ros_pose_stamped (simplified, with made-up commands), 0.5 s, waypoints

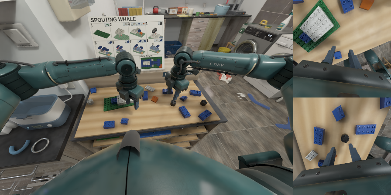R 445 -191 85, 1 1 -100, -94 -35 -1, 41. L 403 20 95, -1 1 -100, -67 -74 0, 41. Base. Head -7 48. Camera 107 -10 464, 66 -9 -74, -13 -99 0
right_pose: {position: {x: 0.4451, y: -0.1915, z: 0.0852}, orientation: {x: -0.821, y: 0.572, z: -0.002, w: 0.004}}
right_gripper: {position: 0.0412}
left_pose: {position: {x: 0.4025, y: 0.0200, z: 0.0946}, orientation: {x: -0.933, y: 0.360, z: 0.003, w: 0.001}}
left_gripper: {position: 0.0412}
base: {forward: 0.0000, left: 0.0000, turn_left: 0.000}
head: {pan: -0.131, tilt: 0.839}

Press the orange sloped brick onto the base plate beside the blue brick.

right_pose: {position: {x: 0.4168, y: -0.3786, z: 0.0634}, orientation: {x: -0.856, y: 0.517, z: -0.003, w: 0.001}}
left_pose: {position: {x: 0.4838, y: -0.1091, z: 0.0648}, orientation: {x: -0.933, y: 0.359, z: -0.001, w: -0.002}}
base: {forward: 0.0000, left: -0.0001, turn_left: 0.000}
head: {pan: -0.130, tilt: 0.838}
